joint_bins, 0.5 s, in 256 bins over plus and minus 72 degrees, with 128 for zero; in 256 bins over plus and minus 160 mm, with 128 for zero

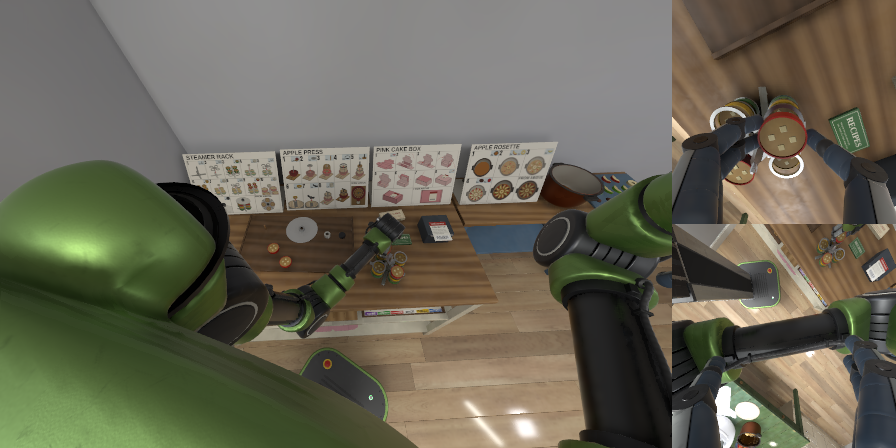R joints -4 76 129 -3 115 2, 274 -203 1500, 0 0 -100, 100 0 0, 126, tips 0 -75 146, 12 74 147, -12 74 147. L joints -13 11 93 -12 -65 -162, 590 122 908, 0 0 -100, 100 6 0, 44, tips 0 30 145, 12 -30 147, -12 -31 147. Torso joints 709. Base. Head 33 54. Camera 96 40 1706, 49 32 -81, 54 -84 0

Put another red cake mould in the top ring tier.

128 128 128 128 128 128 255 128 128 128 128 128 128 128 128 128 128 128 123 128 134 129 59 128 133 129 128 124 129 128 124 129 128 128 128 128 128 128
